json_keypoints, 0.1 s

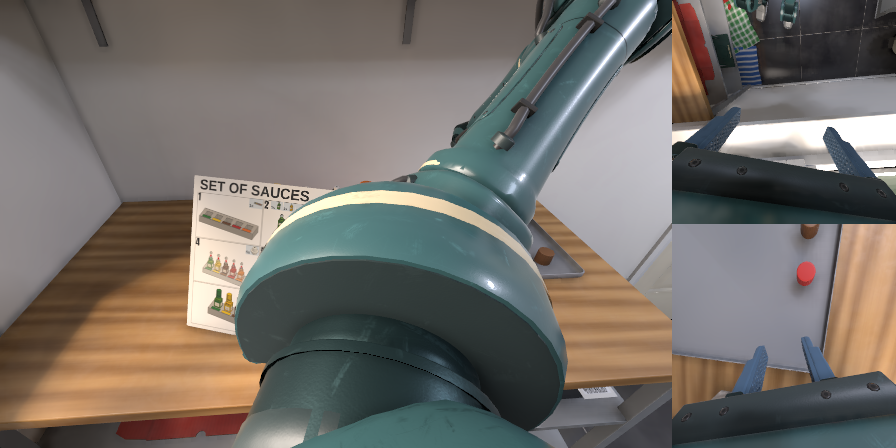R -98 -713 994, -19 -20 -96, -59 81 -5, 46. L 459 189 1254, 0 0 -100, 0 100 0, 110. Base. Head -76 36. Camera 51 -84 1398, 20 -78 -59, -97 -25 0
{"right": {"points": [-74.9, -689.6, 1109.3, -78.7, -739.8, 995.6, -117.2, -686.7, 992.4]}, "left": {"points": [459.3, 189.3, 1374.1, 459.3, 253.8, 1253.9, 459.1, 123.8, 1254.4]}, "base": [0.0, 0.0, 0.000], "head": [-1.322, 0.633]}

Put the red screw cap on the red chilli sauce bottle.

{"right": {"points": [-130.2, -691.7, 1097.2, -133.9, -743.2, 984.0, -176.5, -693.4, 981.7]}, "left": {"points": [459.1, 189.1, 1374.0, 459.1, 253.7, 1253.8, 458.9, 123.7, 1254.2]}}
